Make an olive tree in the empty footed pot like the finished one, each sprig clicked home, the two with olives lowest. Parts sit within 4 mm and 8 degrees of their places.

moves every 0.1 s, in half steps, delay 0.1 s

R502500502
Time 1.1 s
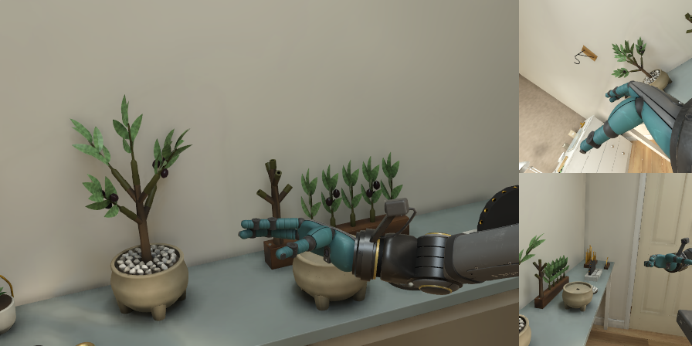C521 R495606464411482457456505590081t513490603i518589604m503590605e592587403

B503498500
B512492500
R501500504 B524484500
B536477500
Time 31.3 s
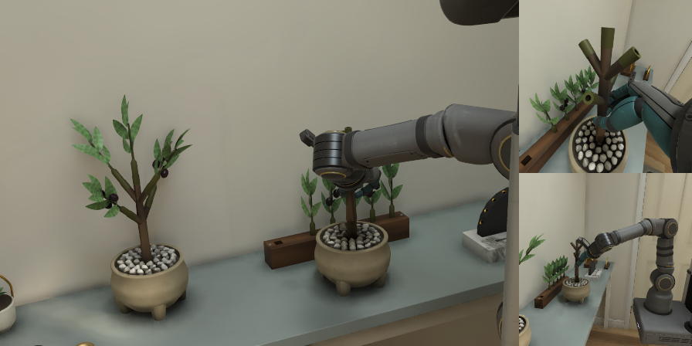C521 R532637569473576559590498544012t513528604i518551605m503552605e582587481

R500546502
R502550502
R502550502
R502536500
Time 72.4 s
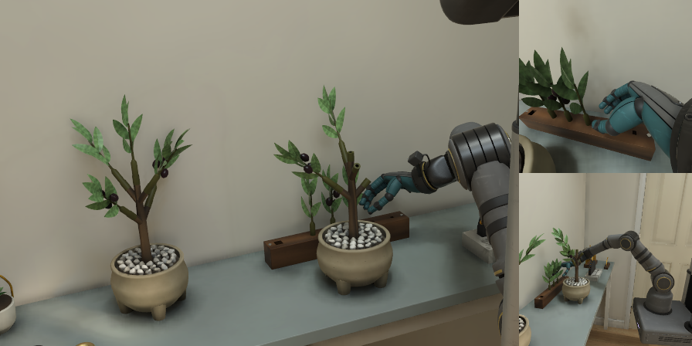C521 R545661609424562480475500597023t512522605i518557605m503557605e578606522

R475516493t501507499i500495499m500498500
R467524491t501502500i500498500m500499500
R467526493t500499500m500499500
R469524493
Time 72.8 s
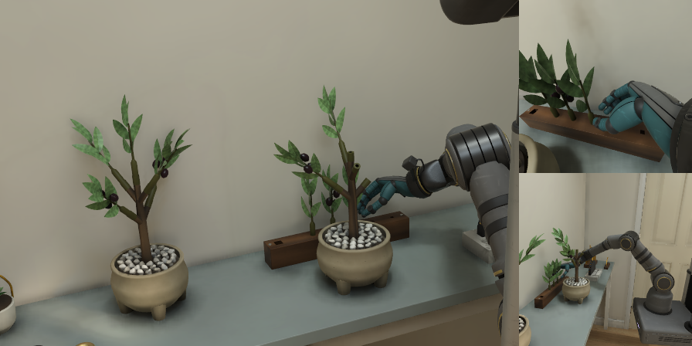C521 R542664608424561480475500597017t513525604i517554605m503556605e577606521

R473522494
R481516494
hold
hold
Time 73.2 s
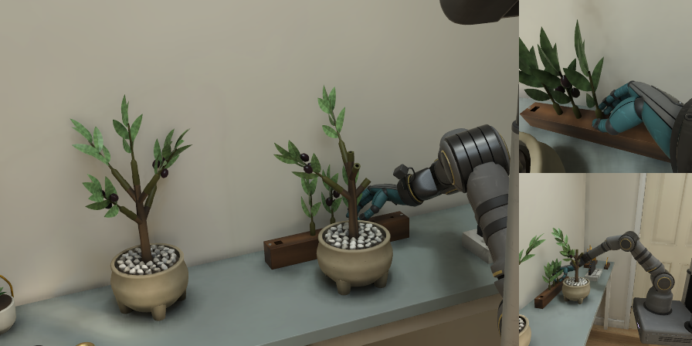C521 R538667607424561480475500597019t513523604i518555605m503555605e575606521

R498502500t500502500i500497500m500498500
Rt500505500i500494500m500496500
hold
Rt500504500i500494500m500496500
Rt500504500i500494500m500495500
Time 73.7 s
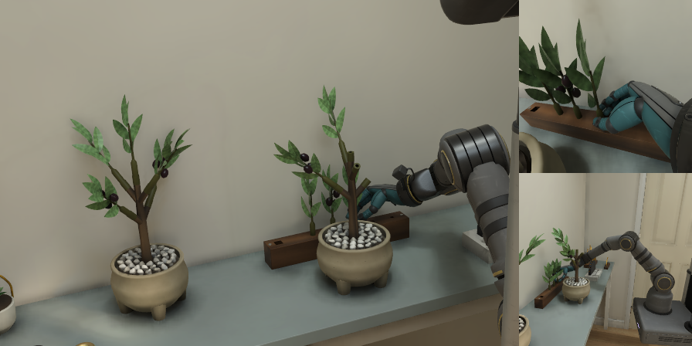C521 R537667607424562480475500597012t513527604i518550606m504553605e575606521

Rt500499500
Rt500499500i500499499m500495500
Rm500495500
Rm500495500
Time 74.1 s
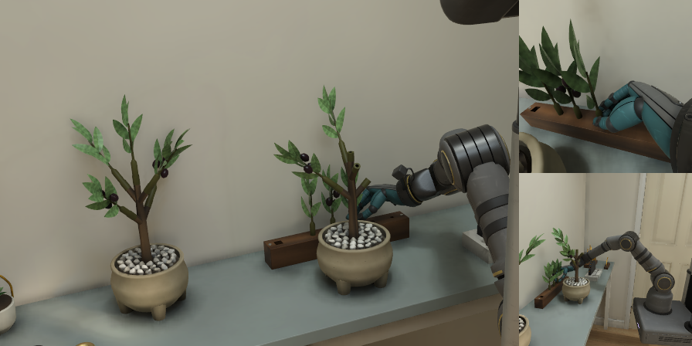C521 R537667607424561480475500597009t513526605i518547606m504548605e575606521

Rt500503500i500498500m499500500
Rt501508498i500495499m500500499
Rt501509497i500494498m500499498
Rt500509498i499494498m500497499
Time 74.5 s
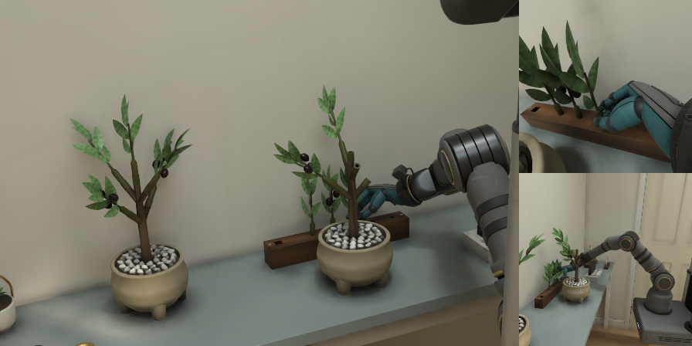C521 R537667606424561480475500597007t513527605i518547606m503547605e575606521

Ri499494498
hold
hold
hold
R502490500
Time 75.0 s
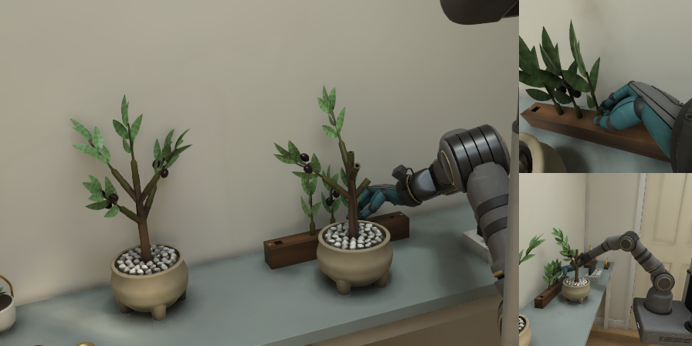C521 R537667606424561480475500597006t512528605i518546606m503547605e575606521

R502480500
R502470500
R500468500t501505498i500495498m500498499
R500476500
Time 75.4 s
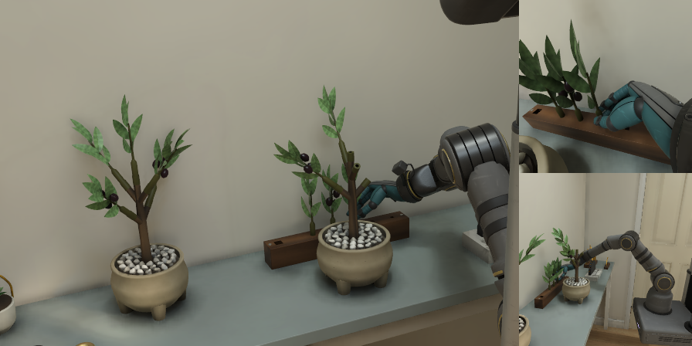C521 R537664606424562480475500597005t512528605i518546606m503547605e575605520

hold
Ri500496499
hold
hold
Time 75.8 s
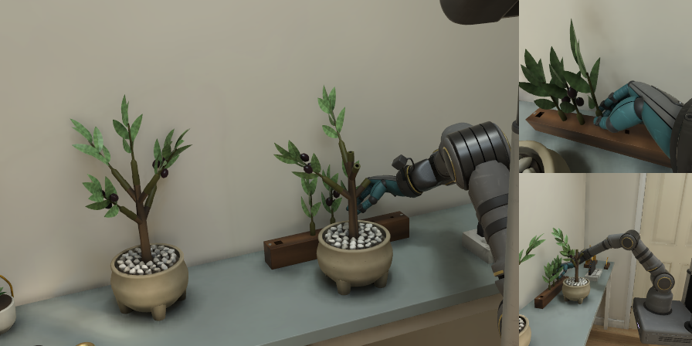C521 R537662606424562480475500597006t512528604i518546606m503546605e575604520

R508486502
R518472502502502502500e500494492
R540460507503506505500
R558452506505510507500
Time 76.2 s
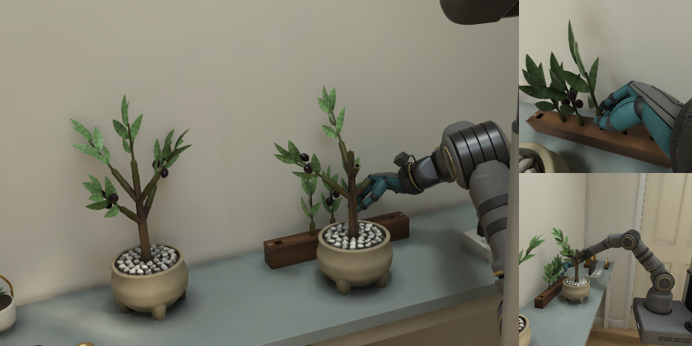C521 R539660607423561481475500597006t512528604i518546606m503546605e575604519

R580442509507516508500
R594434508506518510500
R589424503506516510500
R573416493505512507500
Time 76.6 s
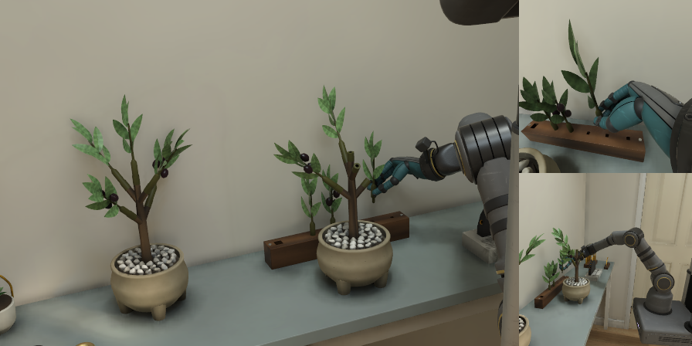C521 R550651608420558489483496598006t512528604i518546606m503546605e579601516

R543406479503508505500
R517396467
R491388455502498500500
R475382447500494498500
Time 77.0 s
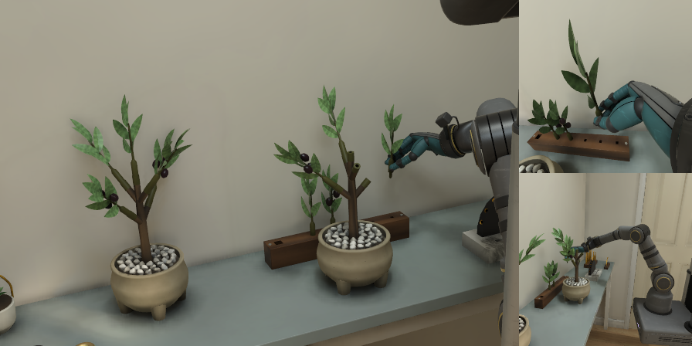C521 R557636605418556494488494599006t512528604i518546606m503546605e582596510

R464378441500492498500
R460376438498492498500
R456378437498492498500t501506498i499495498
R455386435498494498500t501507498i499494498
